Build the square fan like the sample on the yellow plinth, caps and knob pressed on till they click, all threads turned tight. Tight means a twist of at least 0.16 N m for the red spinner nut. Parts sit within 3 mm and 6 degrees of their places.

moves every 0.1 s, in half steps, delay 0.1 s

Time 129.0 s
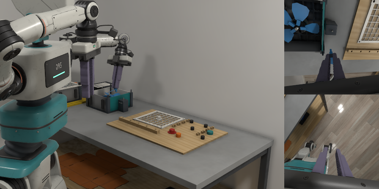C515 R458581548500600500477500403026e413529490 L463627753485592463587495451009e407564742

L432502603501494508500e521458496
L438506594501494508500e529482497
L455510569501496506500
L472514542501498504500
L487510518
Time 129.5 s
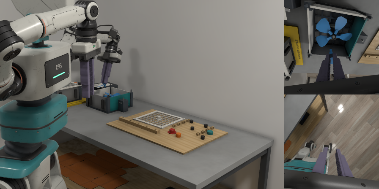C515 R458581548500600500477500403026e413529490 L448628774481591462589500455009e413560742

L497504506
hold
hold
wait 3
L500502498
hold
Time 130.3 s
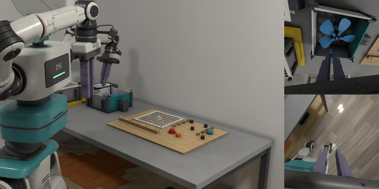C515 R458581548500600500477500403026e413529490 L448629775481591463589500455009e413560742

L500500500
hold
hold
L509510496498500500500
L520522491498500502500
L528540489498500502500
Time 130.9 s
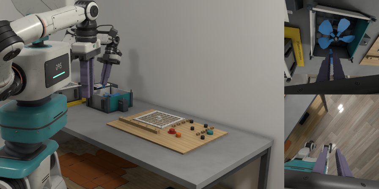C515 R458581548500600500477500403026e413529490 L450631774481590462589500455009e415561742

L531550487498500502500
L520546491
L507538497
L500526500500500500500
L500516500
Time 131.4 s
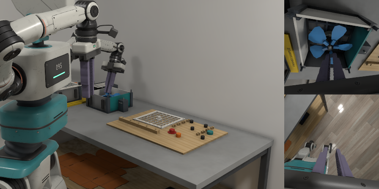C515 R458581548500600500477500403026e413529490 L454643772480590460589500455009e421565743

L500508500
hold
hold
hold
hold
hold
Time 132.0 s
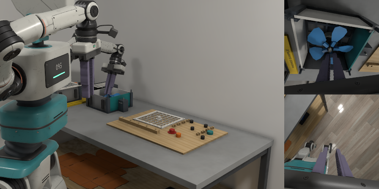C515 R458581548500600500477500403026e413529490 L454644772480590461589500455009e421565743

hold
hold
L500504500
L500510502
L500514502
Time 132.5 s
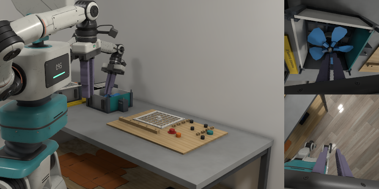C515 R458581548500600500477500403026e413529490 L454644772480590461589500455009e421566743

L500514500500498500500
hold
L500502500
hold
hold
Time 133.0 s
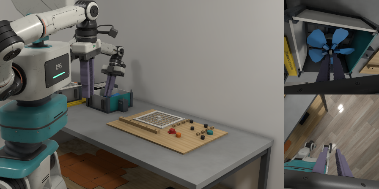C515 R458581548500600500477500403026e413529490 L454646772480590460590500455009e422566743

hold
L500500500500500500510
L500500500500500500506
hold
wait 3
L500494500
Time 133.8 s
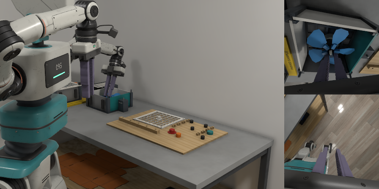C515 R458581548500600500477500403026e413529490 L454646772480590460590500455015e422566743

L500482500
L500462500
L500440500
L506436491500504498500
L516450477502510498500
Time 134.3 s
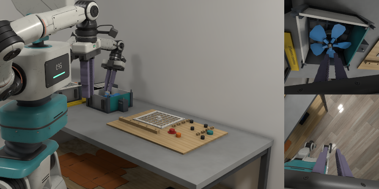C515 R458581548500600500477500403026e413529490 L455635772480590461589500454015e418563743

L537468454504518499504
L560484428507530495500e488494500
L573496412507538493507e496506499
L578502407508538491500
L580508407508538491509
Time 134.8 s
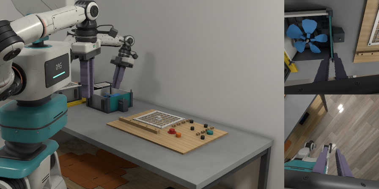C515 R458581548500600500477500403026e413529490 L471631752475593474573500431015e417562742

L580512407508540489500
L578514405506540489512
L578514405504538489500
L580516405504538489507
L582518405504538489500
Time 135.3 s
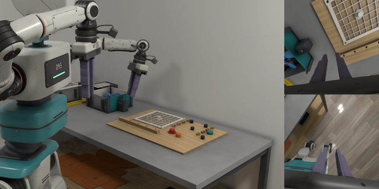C515 R458581548500600500477500403026e413529490 L493634726478597490542500409029e433570741

L582518405502538488503
L580518405503538486500
L580520407503538486503e578534461
L582522405501540486500e582530452
L582524405501540486500e577528447
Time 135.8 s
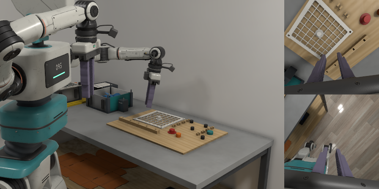C515 R458581548500600500477500403026e413529490 L515640700488599499505500400035e455580731

L580526405498538487500
L578526407498536487505
L576528408498536487500
L562528426498530489500
L541526453498518491500
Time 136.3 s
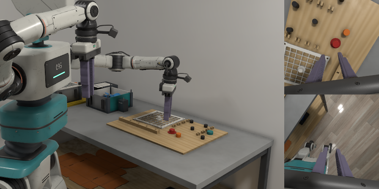C515 R458581548500600500477500403026e413529490 L536647675498600501472500404040e473587713

L520518477497510493500
L507508493
hold
hold
hold
L500522502
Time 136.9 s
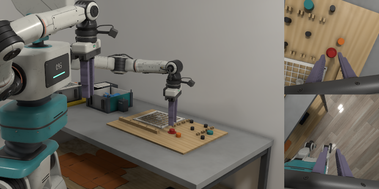C515 R458581548500600500477500403026e413529490 L539649672500600500467500405040e474588711

L500542502500498500500
L500546500
L500536500
L500522500
hold
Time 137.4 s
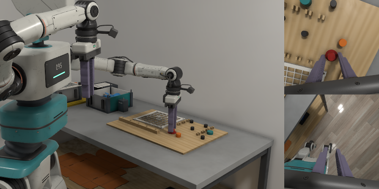C515 R458581548500600500477500403026e413529490 L538659672500600500468500405040e474591711

hold
L500500500500500500460
hold
hold
hold
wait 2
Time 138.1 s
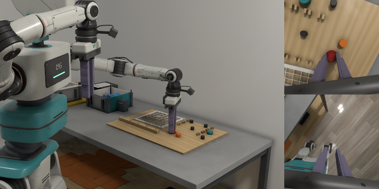C515 R458581548500600500477500403026e413529490 L538659672500600500468500405025e474592711

hold
hold
L500486500
L500470500
L500450502
L495438507500496502500
